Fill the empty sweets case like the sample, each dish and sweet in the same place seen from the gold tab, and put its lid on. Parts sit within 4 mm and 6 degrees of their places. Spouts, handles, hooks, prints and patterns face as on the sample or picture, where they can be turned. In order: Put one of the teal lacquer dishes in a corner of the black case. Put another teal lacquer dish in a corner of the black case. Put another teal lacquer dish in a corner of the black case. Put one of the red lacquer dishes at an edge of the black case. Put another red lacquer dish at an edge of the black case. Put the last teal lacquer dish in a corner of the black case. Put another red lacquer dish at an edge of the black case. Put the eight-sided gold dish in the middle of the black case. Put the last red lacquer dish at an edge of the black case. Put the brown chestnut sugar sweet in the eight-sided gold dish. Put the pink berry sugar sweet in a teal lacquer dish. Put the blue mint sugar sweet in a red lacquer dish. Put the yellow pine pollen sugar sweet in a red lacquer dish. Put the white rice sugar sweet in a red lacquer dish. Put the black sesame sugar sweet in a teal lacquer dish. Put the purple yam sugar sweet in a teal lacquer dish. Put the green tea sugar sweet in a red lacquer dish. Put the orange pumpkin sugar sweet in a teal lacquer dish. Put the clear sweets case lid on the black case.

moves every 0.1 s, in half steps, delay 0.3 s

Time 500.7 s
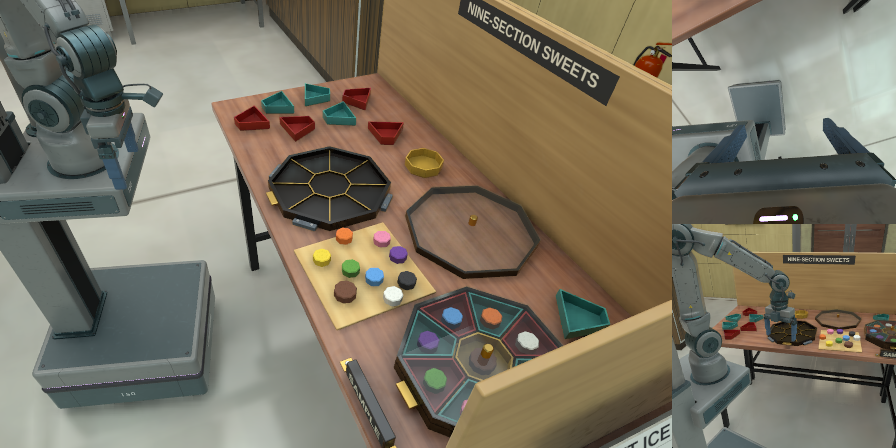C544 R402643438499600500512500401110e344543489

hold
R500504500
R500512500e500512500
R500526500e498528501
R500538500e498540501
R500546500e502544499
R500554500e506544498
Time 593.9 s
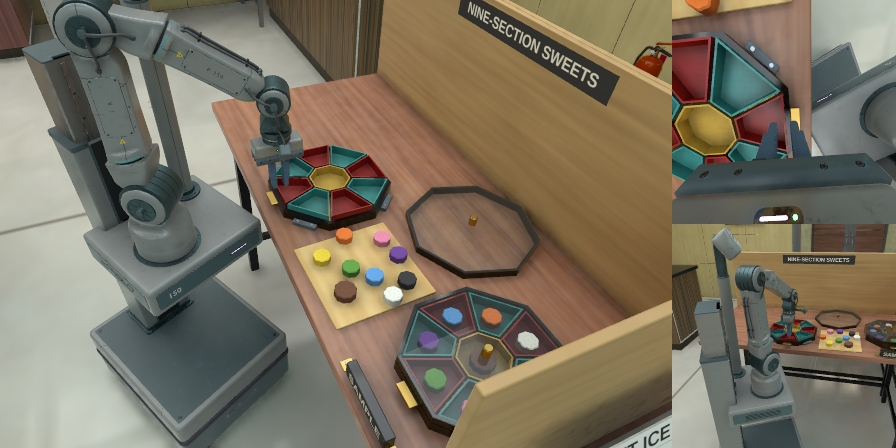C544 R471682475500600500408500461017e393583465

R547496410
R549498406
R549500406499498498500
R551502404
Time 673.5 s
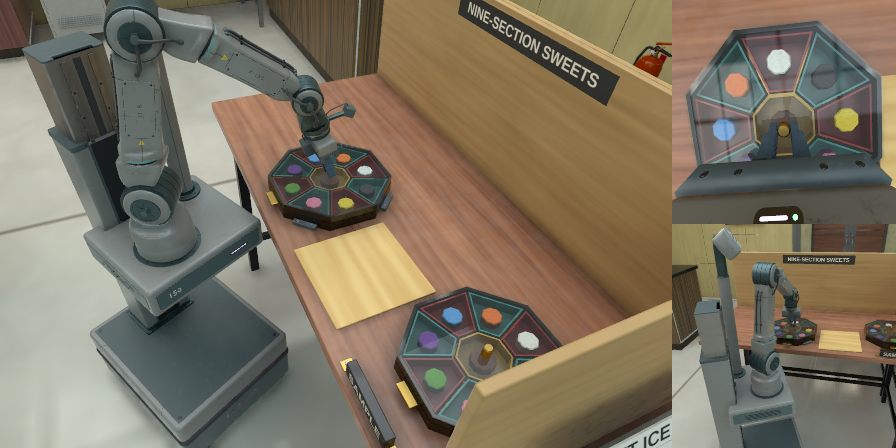C544 R501684491524597510540500408017e414584463

hold
hold
hold
R500496500
R500488500
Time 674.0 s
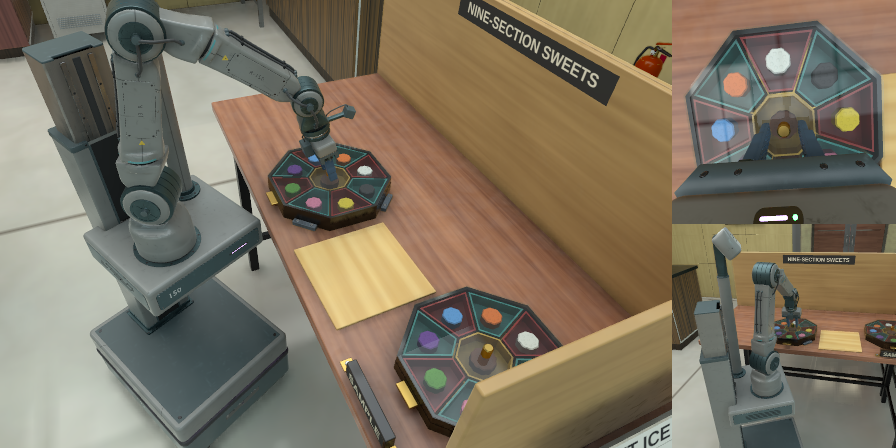C544 R501685491524597510539500408039e414584463

R500474500
R498456501
R494444499
R486436495
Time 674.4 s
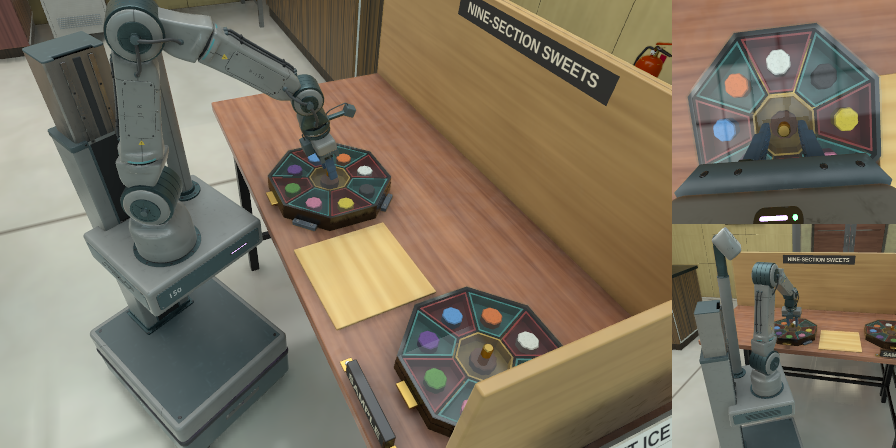C544 R501683491524597510539500408039e414584463

R477434492
R466434491
R459434488
R458434487
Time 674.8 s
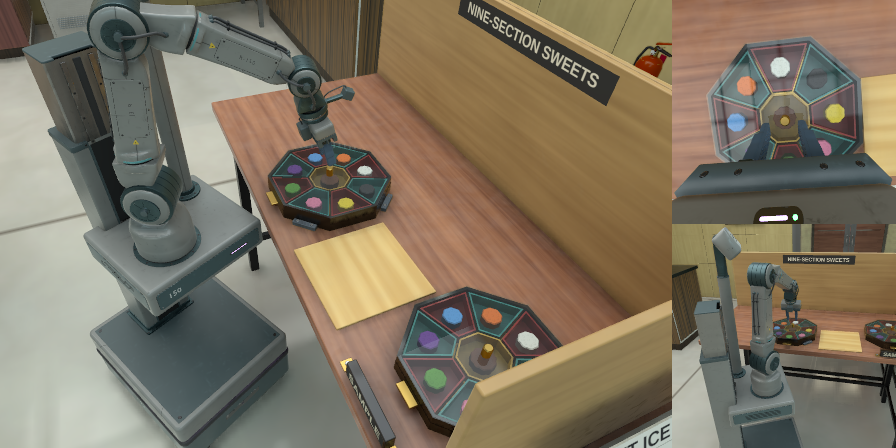C544 R500671490524597510539500408039e407583463

R463442488501498502500
R470456490
R482470493
R492480499
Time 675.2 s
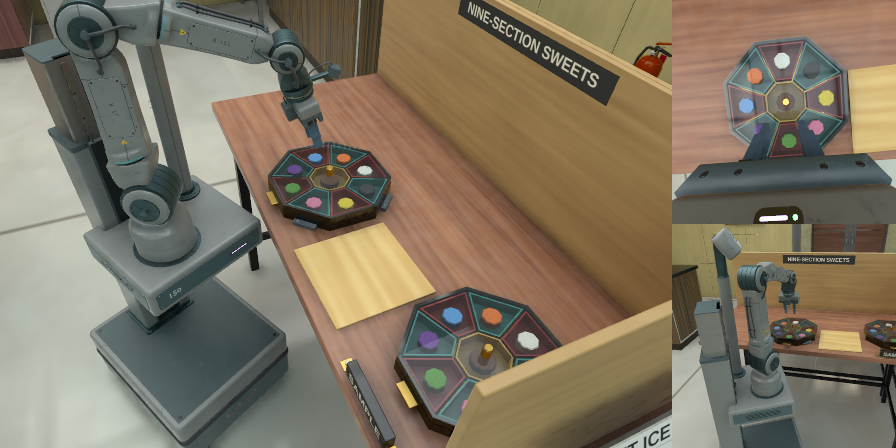C544 R491657488524596510539500408039e394583463

hold
R500498500
hold
hold
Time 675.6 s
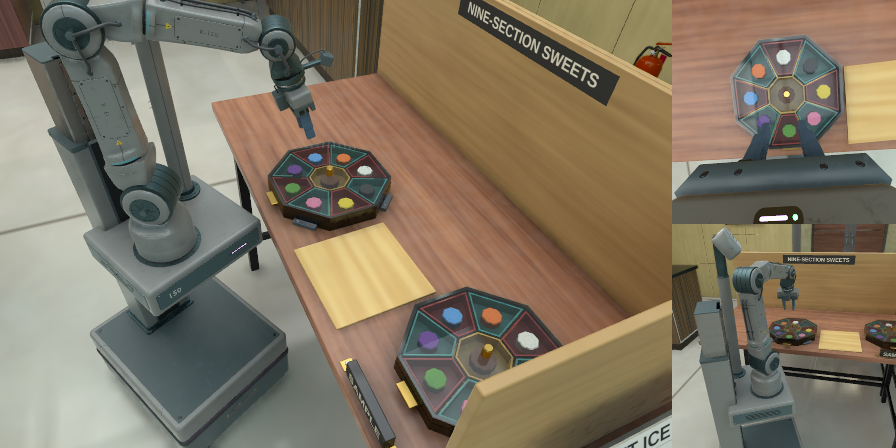C544 R488651487524597511539501408039e388583463

hold
hold
hold
hold
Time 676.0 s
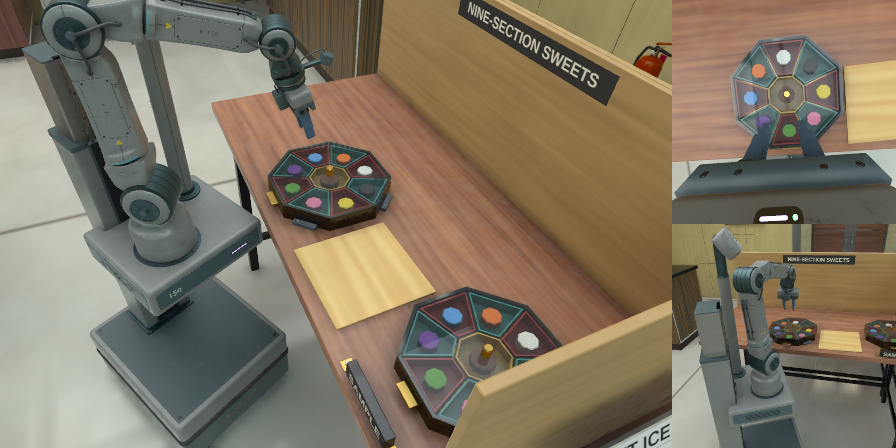C544 R488651487523597511539501408039e388583463

hold
hold
hold
hold
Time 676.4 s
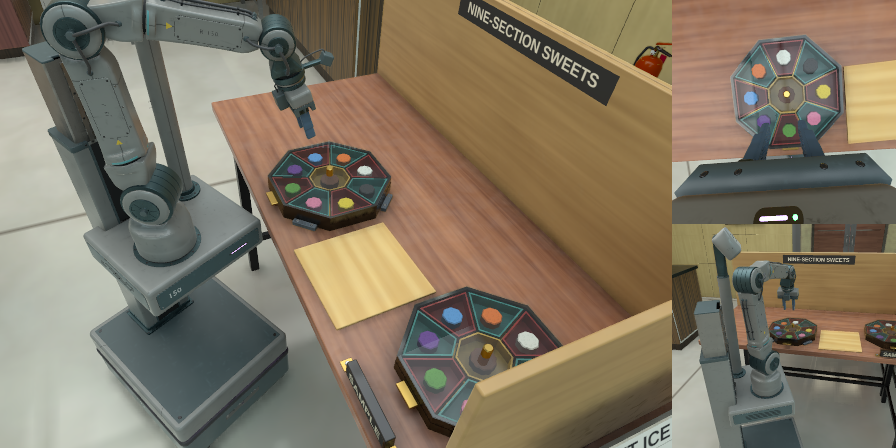C544 R488651487523597511539501408039e389583463

done
